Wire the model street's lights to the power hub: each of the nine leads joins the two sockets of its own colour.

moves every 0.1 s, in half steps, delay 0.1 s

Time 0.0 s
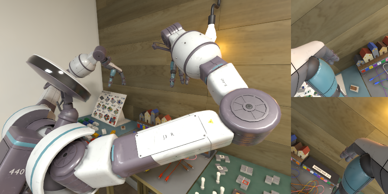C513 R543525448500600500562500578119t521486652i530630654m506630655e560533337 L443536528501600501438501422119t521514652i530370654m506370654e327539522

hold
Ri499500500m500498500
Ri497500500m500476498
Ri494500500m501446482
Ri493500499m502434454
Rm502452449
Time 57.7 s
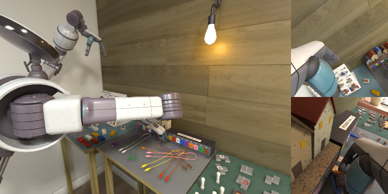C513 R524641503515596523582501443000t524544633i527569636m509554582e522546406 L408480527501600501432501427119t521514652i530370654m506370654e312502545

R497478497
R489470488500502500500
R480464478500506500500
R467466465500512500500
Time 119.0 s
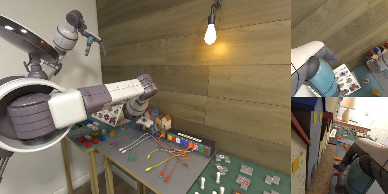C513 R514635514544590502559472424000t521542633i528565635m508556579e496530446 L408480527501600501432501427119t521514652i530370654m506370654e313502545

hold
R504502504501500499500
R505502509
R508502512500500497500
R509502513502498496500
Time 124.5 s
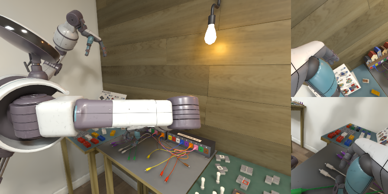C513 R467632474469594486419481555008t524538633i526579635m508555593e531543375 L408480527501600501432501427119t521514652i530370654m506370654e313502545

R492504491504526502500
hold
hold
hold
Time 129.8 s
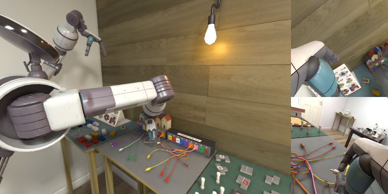C513 R515630472522593472487475404000t525544633i527568636m509556579e515529422 L408480527501600501432501427119t521514652i530370654m506370654e312501545

R581508502499410496500
R578508501499414496500e520468454
R571510500499420496500e522468447
R562510499500436497500e519474453
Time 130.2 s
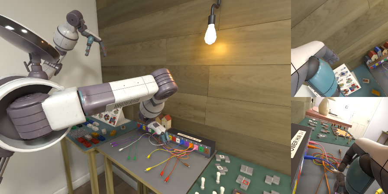C513 R532632473535593489545473415000t525544633i527568636m509556579e517522416 L408480527501600500432501427119t521514652i530370654m506370654e313502545

R548508499500454497500e519490455
R528504501500476497500e515504467
R511502500501490499500
Rt501513493i502487492m500500499
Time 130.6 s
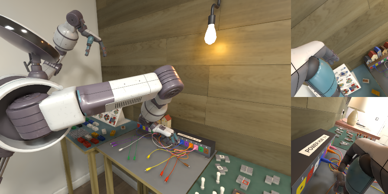C513 R542634473538593501570472434000t525544633i527568636m509556579e521520407 L408480527501600501432501427119t521514652i530370654m506370654e313502545

Rt501509496i502491495
Rt500507497i501493496
R503500503
R511502512501500499500e504518496
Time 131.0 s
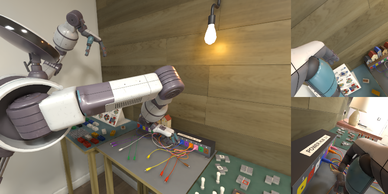C513 R542634473538592502571472435000t525544633i527568636m509556578e521520406 L408480527501600501432501427119t521514652i530370654m506370654e313502545

R519504523501498499500t501507497e507532493
R525506526501498499500e504528499
R525504526501498499500e500516506
R516502518503498497500e498508507
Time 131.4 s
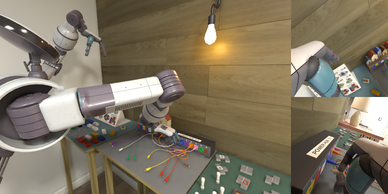C513 R545634477539592503571472436000t524544633i527568636m509556578e522524406 L408480527501600501432501427119t521514652i530370654m506370654e312502545

R508500512
R507498507501498499500
R505498506
R504500504
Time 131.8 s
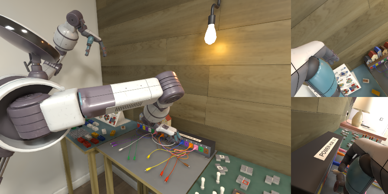C513 R548634480540592504572472436000t525544633i527568636m509556578e522525407 L408480527501600501432501427119t521514652i530370654m506370654e313502545

R505500506
R507500507
R507500507t501508496i502492495
R505500509t502509496i502490495
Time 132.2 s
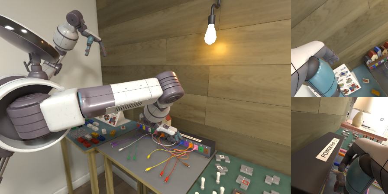C513 R549634481540592504572472436000t524544633i527568636m509556578e522525407 L408480527501600501432501427119t521514652i530370654m506370654e313502545

R507500510t502511495i502489494
R508500512t502512494i502487492
R508502512t503514493i503486491
R508502512i503485491
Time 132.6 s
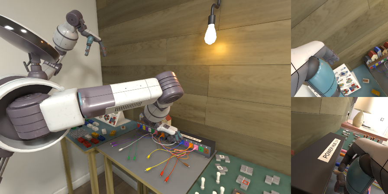C513 R550634482540592505572472436000t523544633i527568636m509556578e521526408 L408480527501600501432501427119t521514652i530370654m506370654e313502545

R508502509
R508502509
hold
hold
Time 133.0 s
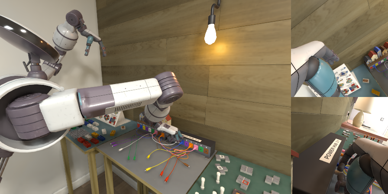C513 R550634483540592504571472436000t522544633i529568637m509556578e521526408 L408480526501600501432501427119t521514652i530370654m506370654e313502545

hold
R501500504t504510496i500489493
R500498500t501503499i500497498
Rt500499500i501500500
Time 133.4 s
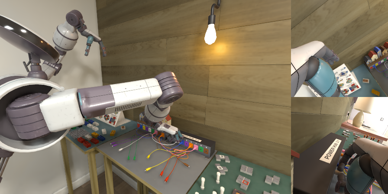C513 R551634483540592505572472436000t521544633i528569636m509556578e521526408 L408480527501600501432501427119t521514652i530370654m506370654e313502545

R499500499i501501500
R493502495t500499500
R488504490t500498500i500502500
R485504487t500496500i500504500
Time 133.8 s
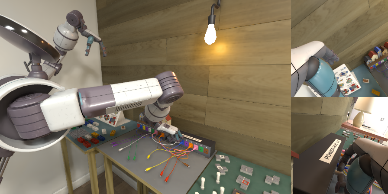C513 R550634482540592505572472436000t521543633i529570637m509556578e521526408 L408480527501600501432501427119t521514652i530370654m506370654e313502545

R486504488t501495500i499508499m500499505
R490502493t502498500i498506499m500499507
Rt502500500i498502499m500500507
Rt502502500m500500508
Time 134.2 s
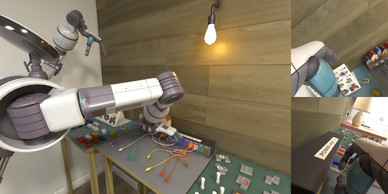C513 R547635480540592505572472436006t523539633i528577636m509555584e522526407 L408480527501600501432501427119t521514652i530370654m506370654e313502545

Rm500500507
Rt500499500i499502500m500499506
R496496496t500498500
R490490490
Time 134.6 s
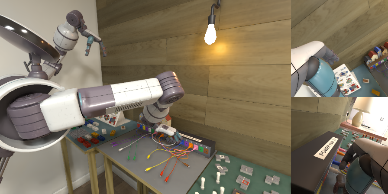C513 R547635480540592505572472436004t524540633i527576635m509554591e522526407 L408480527501600501432501427119t521514652i530370654m506370654e313502545

R481484482
R471482478500504500500
R450484476501524501500
R433488478500550503500
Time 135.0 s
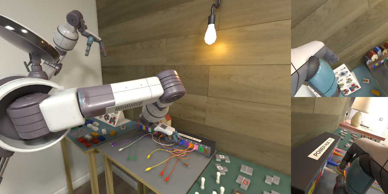C513 R544632477540592504571472435007t524539633i526578636m509554593e522524404 L408480527501600501432501427119t521514652i530370654m506370654e313502545

R426496482500570503500e483532549
R426500485500582503500e477526557
R426502485501586504500e474512557
R426500485501588504500e474500551
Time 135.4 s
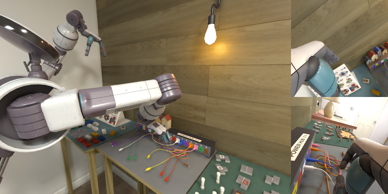C513 R530630472537592489538474411007t524539633i526578636m509554593e520528412 L408480527501600501432501427119t521514652i530370654m506370654e313502545

R427500483503588503500e486510529
R428500482503588503500
R430502480503588503500
R433502481503588503500
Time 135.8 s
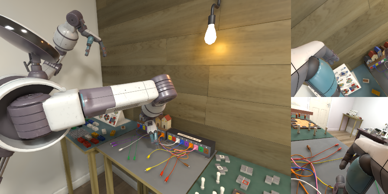C513 R514630468525593473480477405007t524539633i526578636m509554593e517530417 L408480527501600501432501427119t521514652i530370654m506370654e313502545

R430504480503588503500e524524450
R431504479503590503500e529516437
R431504479503590503500e536522415
R432508476503588503500e539530392
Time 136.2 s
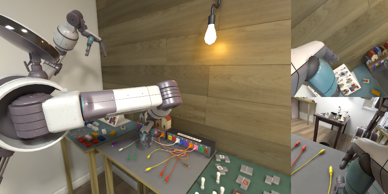C513 R499630464505594466429479433007t524539633i526578636m509554593e522534408 L408480527501600501432501427119t521514652i530370654m506370654e312501545

R436508478503584500500
R443508480503578500500
R451510483503564503500
R462508486503546503500
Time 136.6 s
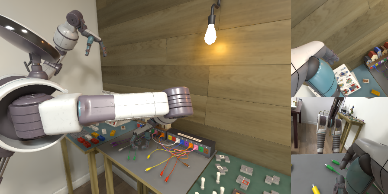C513 R485632459488594469403482483007t524539633i526578636m509554593e529538388 L408480527501600501432501427119t521514652i530370654m506370654e313502545

R478504494503526503500
hold
R499502501
hold
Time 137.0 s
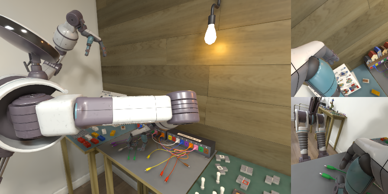C513 R479633458481594474402481504007t524539633i526578636m509554593e530539378 L408480527501600501432501427119t521514652i530370654m506370654e313502545

R499502499
R498510489
R495518477
R494528467499498501500
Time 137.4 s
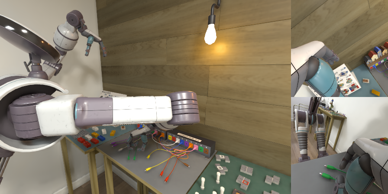C513 R479634457480594474402480504007t524539633i526578636m509554593e530540377 L408480527501600501432501427119t521514652i530370654m506370654e313502545

R494534467
R497534476
R499528487
R499518496e498502507
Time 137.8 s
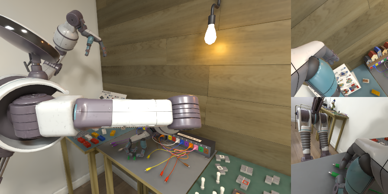C513 R478640451480594473402480503007t524539633i526578636m509554593e531543374 L408480527501600501432501427119t521514652i530370654m506370654e313502545

R499514499
Rt500499501
hold
Rt499498502
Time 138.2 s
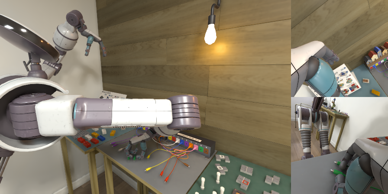C513 R478642451480594473402480503006t525539632i526578636m509554593e531543374 L408480527501600501432501427119t521514652i530370654m506370654e312501545

hold
Rt499500502i500498500
Rt500504502i501495500
Ri501495500
Rt499503501i500495500
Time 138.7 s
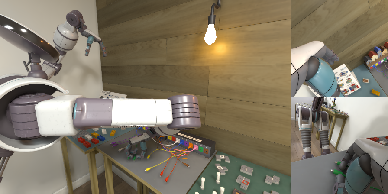C513 R478642451481594473402481503004t525540632i526576636m509554593e531542374 L408480527501600501432501427119t521514652i530370654m506370654e312501545

Rt499502501i500495500
Rt499502501i501495500
Rt499503501i501495500
Rt499499500i500499499
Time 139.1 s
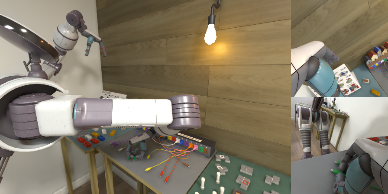C513 R478642450481594473402481503000t525543633i527570636m509554593e531543374 L408480527501600501432501427119t521514652i530370654m506370654e312501545

Rt499501499i500497498m500500498
Rm500500496
Rt500503500i501496499
Rm500500496
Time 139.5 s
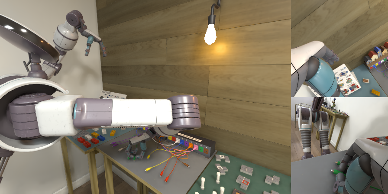C513 R478642450481594473402481503000t525543632i527569635m509554590e531543374 L408480527501600501432501427119t521514652i530370654m506370654e312501545

Ri501496498m500500496
Rt500505499i501495497m500500496
hold
Rt500506498i501494497m500500497
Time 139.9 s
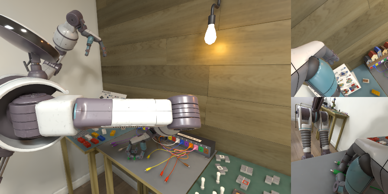C513 R478642450480594473402481503000t525543632i528569636m509554585e531543374 L408480527501600501432501427119t521514652i530370654m506370654e312501545

R499506499m500501497
R497500497t500507498i501493496m500501499
R499492499
R500480500t500508497i501492496
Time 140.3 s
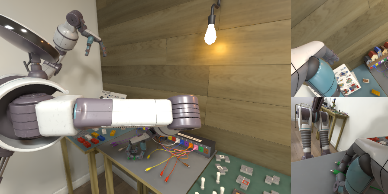C513 R478642450480594473402480503000t525544633i528569636m509555583e531543374 L408480527501600501432501427119t521514652i530370654m506370654e312501545

R501462507500490500500t501509496
R504444519499468501500t500507497i501493496m500500498
R507440537499444501500m500500497
R512452557499426501500t501508496i502491495
